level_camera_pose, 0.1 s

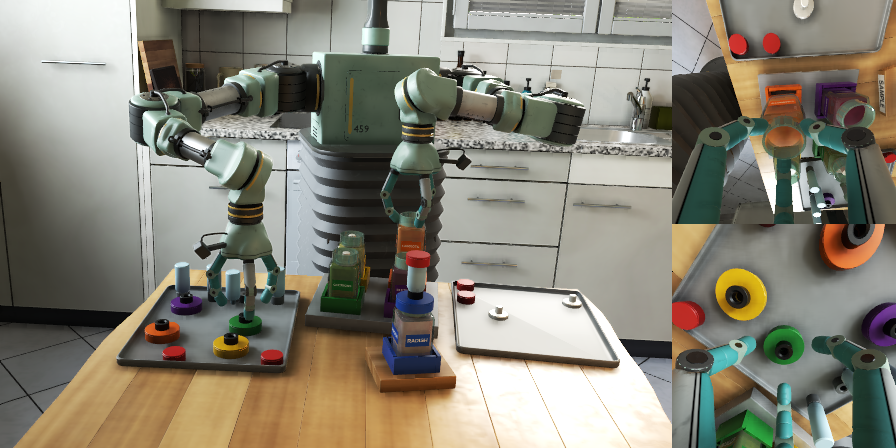R -142 468 1088, 0 100 0, -25 1 97, 71, tips 0 -44 146, 38 22 146, -38 22 146. L 161 347 1250, 1 100 0, 33 0 -95, 41, tips 0 29 146, 25 -14 145, -25 -14 146. Base. Camera 525, 1 28 96, 100 -4 0
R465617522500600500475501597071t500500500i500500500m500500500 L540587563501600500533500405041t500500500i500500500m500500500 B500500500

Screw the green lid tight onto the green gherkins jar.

R465617522500600500475500597072t500501500 L540587563500600500532500405026t500487495i484508493m518510492
